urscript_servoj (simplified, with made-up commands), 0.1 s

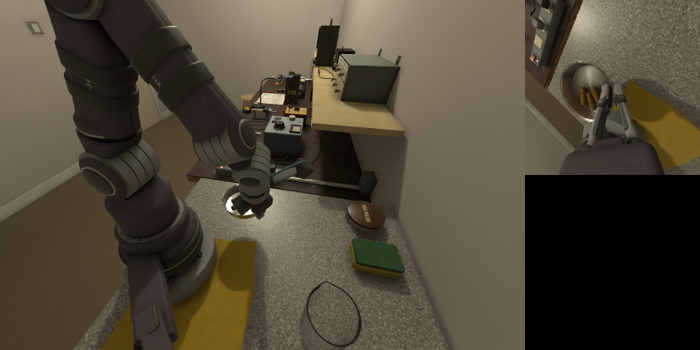R joints 49 15 2 140 -26 28 -42, 174 -48 100, 23 34 -91, 16 -94 -31, 3. Camera 46 -268 398, 42 66 -63, 84 -54 0
servoj([0.8608, 0.2681, 0.0313, 2.4353, -0.4593, 0.4952, -0.7397])
rq_move(247)

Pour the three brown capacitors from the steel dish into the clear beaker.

servoj([1.0188, 0.1933, -0.0766, 2.2455, -0.5814, 0.7382, -0.6060])
rq_move(255)
